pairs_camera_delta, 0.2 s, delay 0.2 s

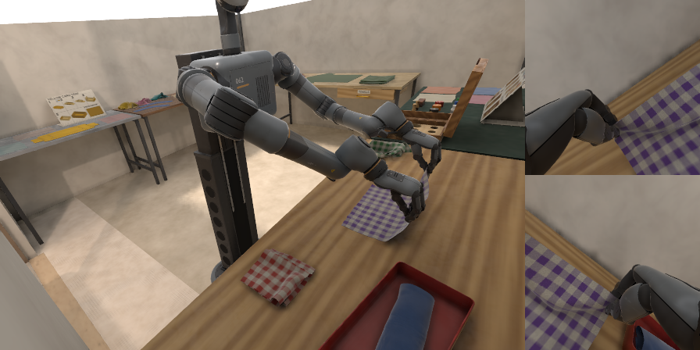R 395 98 701, 33 88 34, 74 -1 -67, 0, tips 16 41 123, 24 51 125, 6 50 125, -13 48 121. L 547 -22 867, 27 92 28, -74 1 67, 0, tips 17 -45 123, 24 -54 125, 6 -46 124, -13 -48 121. Base. Camera 1379, -11 -88 -47

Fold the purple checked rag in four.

R: position x=-24 y=+2 z=+25 rotation rx=-3.0 ry=+2.4 rz=-2.8 grip=+1 thumb thumb_x=+5 thumb_y=+25 thumb_z=-12 index index_x=-1 index_y=-16 index_z=-7 middle middle_x=+0 middle_y=-8 middle_z=-5 ring ring_x=+0 ring_y=+0 ring_z=+0 | L: position x=-23 y=+5 z=+27 rotation rx=-3.2 ry=+2.1 rz=-3.2 thumb thumb_x=+3 thumb_y=-25 thumb_z=-12 index index_x=-1 index_y=+17 index_z=-8 middle middle_x=+0 middle_y=+7 middle_z=-4 ring ring_x=+0 ring_y=+0 ring_z=+0 | base forward=+0 left=+0 turn_left=+0.0
